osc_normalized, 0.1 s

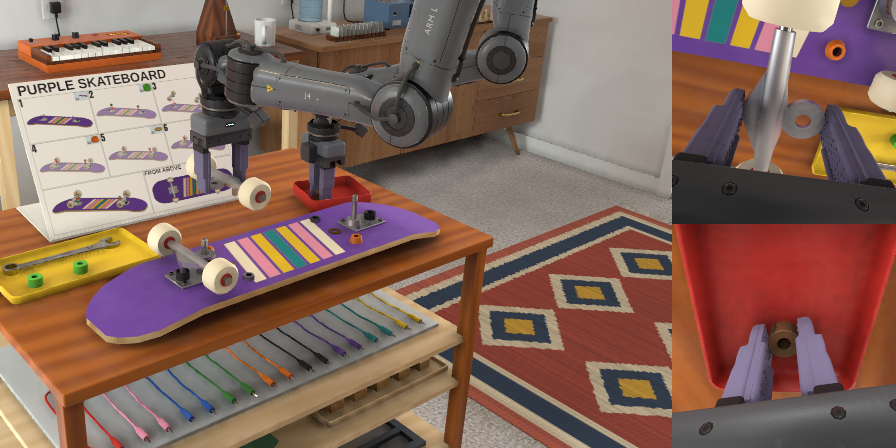R 391 -208 760, 0 0 -100, -83 56 0, 24. L 454 130 893, 0 0 -100, 49 87 0, 64. Base. Camera -157 1337 1411, 29 -87 -40, -94 -33 4

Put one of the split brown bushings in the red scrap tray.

[0.000, 0.000, 0.000, 0.000, 0.000, 0.000, 0.17, 0.000, 0.000, 0.000, 0.000, 0.000, 0.000, -0.15, 0.000, 0.000, 0.000]
